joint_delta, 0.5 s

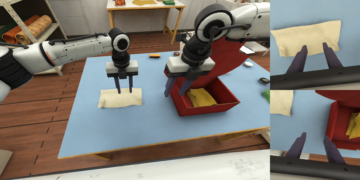R joints 120 49 -113 121 -74 80 -114, 379 -199 148, 0 1 -100, 0 -100 -1, 55. L joints 88 12 -90 82 89 -90 70, 472 14 75, -3 0 -100, 1 -100 0, 49. Torso joints 325. Base. Head -6 52. Camera 145 -7 487, 62 -6 -78, -10 -100 0

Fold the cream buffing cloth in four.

R532645487511485570401500 L485369483371471516497497 B500500500
